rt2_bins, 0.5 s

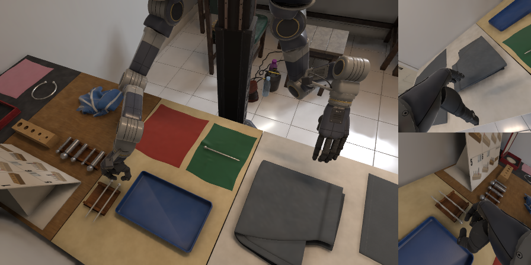R 626 -217 57, 26 19 -95, 15 -98 -16, 9, tips 18 30 106, 18 64 108, 6 44 74, -10 41 66, -21 39 59. L 339 389 128, 0 0 -100, -100 0 0, 96, tips 15 12 123, 21 -106 124, 4 -106 125, -13 -107 122, -28 -104 102. Base. Camera 846 222 800, -53 -26 -81, -33 94 -9

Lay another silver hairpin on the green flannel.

0 164 86 128 125 126 78 232 128 128 128 128 128 128 128 128 128 128 128 128 128 128 128 128 128 128 128 128 128 0 128 128 128 128 128 128 128 128 128 128 128 128 128 128 128 128 128 128
